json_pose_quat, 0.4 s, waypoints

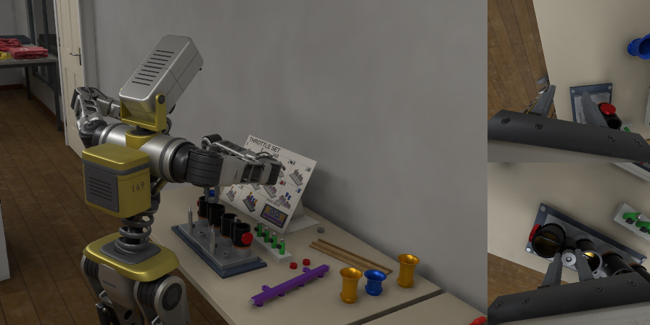R 409 50 148, 0 0 -100, 28 -96 0, 25. L 380 260 182, 0 0 -100, 74 -67 0, 50. Base. Camera -1027 -1138 931, 76 56 -33, 60 -80 2
{"right": {"position": [0.409, 0.050, 0.148], "rotation": [0.000, -0.990, -0.142, 0.000], "gripper": 0.025}, "left": {"position": [0.380, 0.260, 0.182], "rotation": [0.000, 0.915, 0.404, 0.002], "gripper": 0.050}, "base": [0.000, 0.000, 0.000]}

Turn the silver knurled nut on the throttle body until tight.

{"right": {"position": [0.409, 0.050, 0.149], "rotation": [-0.001, -0.949, 0.316, 0.000], "gripper": 0.000}, "left": {"position": [0.379, 0.260, 0.182], "rotation": [-0.001, 0.914, 0.405, 0.003]}}
